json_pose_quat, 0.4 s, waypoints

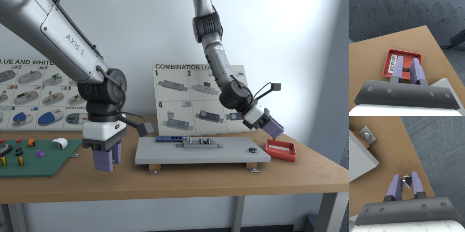R 115 -155 48, 0 0 -100, 40 -92 0, 25. L 386 270 73, 80 16 -57, 20 -98 0, 20. Base. Camera 480 -409 275, -56 78 -26, 81 59 3
{"right": {"position": [0.115, -0.155, 0.048], "rotation": [0.002, -0.979, -0.204, 0.000], "gripper": 0.025}, "left": {"position": [0.386, 0.270, 0.073], "rotation": [0.045, -0.883, -0.088, -0.459], "gripper": 0.020}, "base": [0.000, 0.000, 0.000]}

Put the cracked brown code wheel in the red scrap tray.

{"right": {"position": [0.115, -0.155, 0.049], "gripper": 0.000}, "left": {"position": [0.413, 0.276, 0.041], "gripper": 0.000}}
